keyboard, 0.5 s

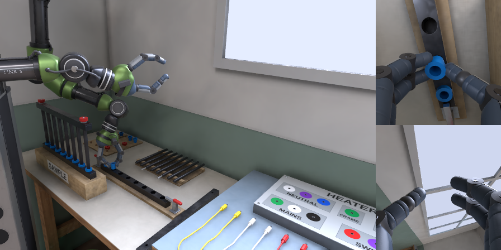R -73 118 803, 91 -25 34, -24 -97 -9, 30, tips 0 -24 146, 12 23 147, -12 23 147. L -302 555 1034, 14 99 -8, -85 8 -53, 14, tips 0 15 143, 12 -15 146, -12 -16 146. Base. Camera 619, 1 34 94, 100 -3 0

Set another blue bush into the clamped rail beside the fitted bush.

L> a1 f4 w2 x14
